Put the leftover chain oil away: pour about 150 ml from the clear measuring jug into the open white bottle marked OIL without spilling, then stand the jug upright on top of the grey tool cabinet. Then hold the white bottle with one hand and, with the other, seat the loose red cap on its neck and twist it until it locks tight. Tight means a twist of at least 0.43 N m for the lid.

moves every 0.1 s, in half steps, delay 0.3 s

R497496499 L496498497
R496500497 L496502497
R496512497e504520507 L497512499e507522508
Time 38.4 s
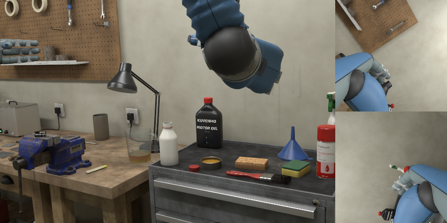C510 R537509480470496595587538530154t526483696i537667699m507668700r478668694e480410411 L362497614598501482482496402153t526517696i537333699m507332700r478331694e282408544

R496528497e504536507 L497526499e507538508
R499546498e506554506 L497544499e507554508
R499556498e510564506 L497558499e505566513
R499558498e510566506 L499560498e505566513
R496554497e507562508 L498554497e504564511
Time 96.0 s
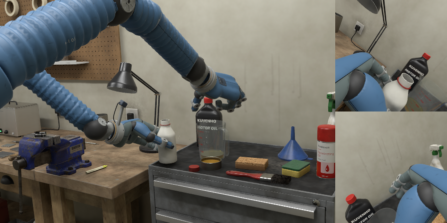C510 R540564608482569570596496528113t526508698i542648700m511646700r481564606e471474461 L492596611588547512513500401063t527471698i537383700m507382700r478387694e358495546

R454518464489462481500t500508500i500489500m500488500 L435490413500488500500
R456520463489462481500t500508500i500489500m500488500 L429496411497488499500
R457516464489462481500t500508500i500488500m500488500 L429502409497488499500
R455522465488464484500t500508500i500488500m500495500 L427506410497490499500
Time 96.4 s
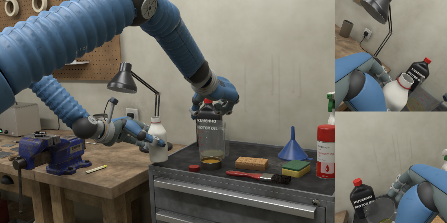C510 R535568603478576561589489545089t526519698i542635700m511633700r481564606e482477452 L484592600587547518520501402063t527471698i537383700m507382700r478387694e357487543

R460520470488464484500t500508500i500494500m500495500 L430508413500490500500
R461524471488464484500t500503500i500495500 L430512413500490500500
R462526473487462482500t500503500m500497500 L431514410499488498500e524502477
R463526475488462484500t501506499i500495499m500497499r500501499 L429516411497488499500
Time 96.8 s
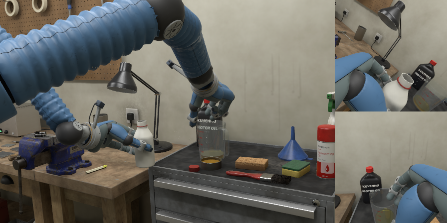C510 R528573596476584548573484566062t526531698i542619700m511619700r481564606e497487439 L470592584585547525528501404063t527471698i537383700m507382700r478387694e358479538

R466524476488464484500t500501500i500499500m500499500r500501500 L429516411499488498500
R468526479487464485500r500500501 L430516413500490500500e513526502
R470528483486464483500t500498500 L431516415500492500500e505540518
R471530489486464483500 L438514427
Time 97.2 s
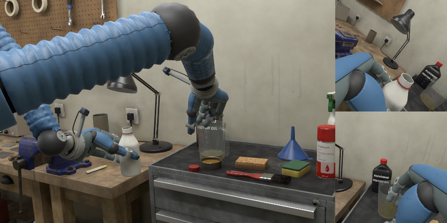C510 R523577592477590537557482580054t526535698i542614700m511615699r481564606e501495435 L460594571583547531535501406063t527471698i537383700m507382700r478387694e361478535

R473530492487464482500 L451510441499496498500
R476530495487464482500 L467508457
R482532496487464480500 L476504470
R488532502487466480500 L486502483
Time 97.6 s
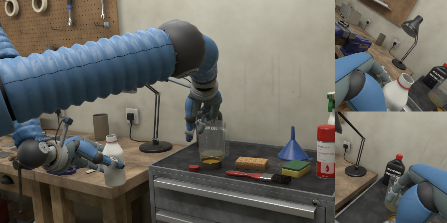C510 R519584588481596522534485593054t527535698i542615700m511615700r481564607e502505437 L447597556580547536541501409063t527471698i537383700m507382700r478387694e363482535

R491534508487466480500
R494536515487468482500
R498540517488470484500
R503544517489476485500
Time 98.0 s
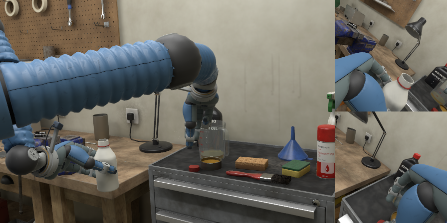C510 R517590587488599511511491599054t527535698i542615700m511615700r481564607e499511444 L443598551580547537541501409063t527471698i537383700m507382700r478387694e364484534

R503546514493482488500
R503544510495488491500
R500540504499494494500
R498528501
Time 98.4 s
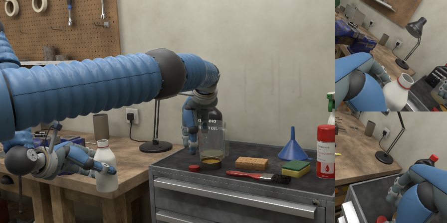C510 R518598590495600502493498600054t527535698i542615700m511615700r481564607e490518457 L443599551580547537541500409063t527471698i537383700m507382700r478387694e364484534

R495518498
hold
hold
R494496494
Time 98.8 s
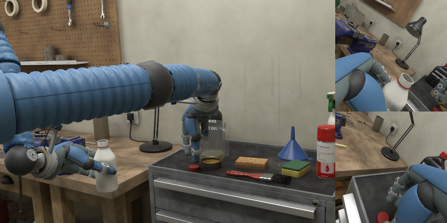C510 R519605591498600500488500599054t527535698i542615700m511615700r481564607e486523461 L443599551580547536541500409063t527471698i537383700m507382700r478387694e364484534

L497496499t501465492m501510497r500506498
hold
hold
hold
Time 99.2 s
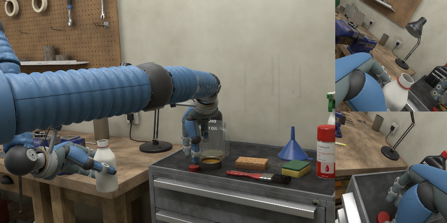C510 R519606592498600501488499599054t527535698i542615700m511615700r481564607e486523461 L443598551580547536541500409063t527471698i537383700m507382700r478387694e364483534

R491494496
hold
R491492496
hold
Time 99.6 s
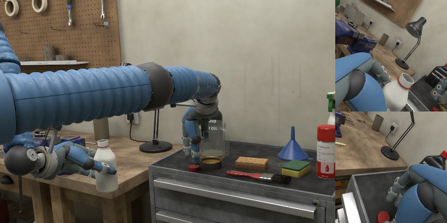C510 R519606592498600501489499599054t527535698i542615700m511615700r481564607e486523461 L443598551580547536541500409062t527471698i537383700m507382699r478387693e364483534

hold
R494496494499500498500t500503500i500498500m500499500r500500499
R493500492498502497500t500508499i499495499m500496499r500500497
R491502489t500503500i500497500m500498500r500500499
